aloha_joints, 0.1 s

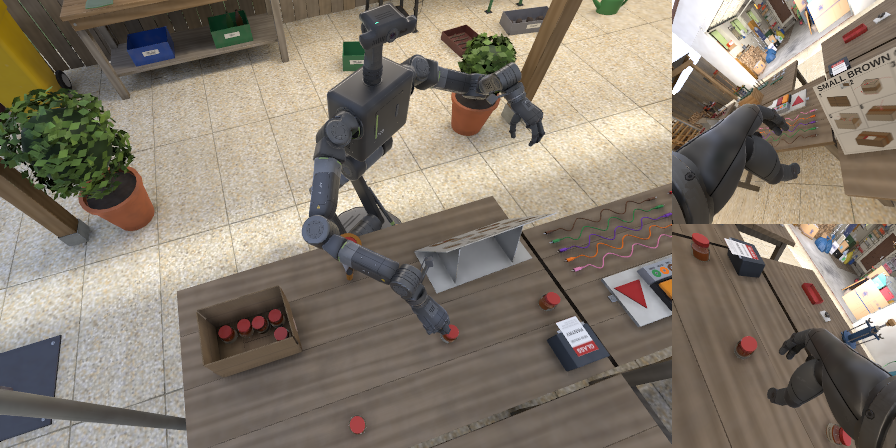R joints 55 54 -45 73 64 -61 5, 588 -429 191, -1 0 -100, 100 8 -1, 57, tips 15 10 125, 24 82 126, 6 83 125, -10 41 66, -21 40 59. L joints 46 51 -18 124 50 -92 32, 470 267 364, 24 -3 -97, -96 13 -24, 55, tips 15 -12 124, 24 -82 125, 7 -82 125, -10 -40 66, -22 -39 60. Torso joints 377. Base. Camera 634 -831 1281, -39 37 -84, 74 67 -5
[0.806, 0.886, -0.312, 2.170, 0.875, -1.601, 0.561, 0.58, 0.015, -0.012, 0.124, 0.024, -0.082, 0.125, 0.007, -0.082, 0.125, -0.010, -0.040, 0.066, -0.022, -0.039, 0.060, 0.961, 0.944, -0.782, 1.269, 1.109, -1.073, 0.085, 0.59, 0.015, 0.010, 0.125, 0.024, 0.082, 0.126, 0.006, 0.083, 0.125, -0.010, 0.041, 0.066, -0.021, 0.040, 0.059, 0.377, 0.000, 0.000, 0.000]

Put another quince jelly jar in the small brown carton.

[0.805, 0.887, -0.311, 2.171, 0.876, -1.600, 0.562, 0.58, 0.015, -0.012, 0.124, 0.024, -0.083, 0.125, 0.007, -0.082, 0.125, -0.010, -0.040, 0.065, -0.021, -0.039, 0.060, 1.019, 0.771, -0.810, 1.055, 1.123, -1.020, -0.110, 0.60, 0.015, 0.010, 0.125, 0.024, 0.082, 0.126, 0.006, 0.083, 0.125, -0.010, 0.041, 0.066, -0.021, 0.040, 0.059, 0.377, 0.000, 0.000, 0.000]
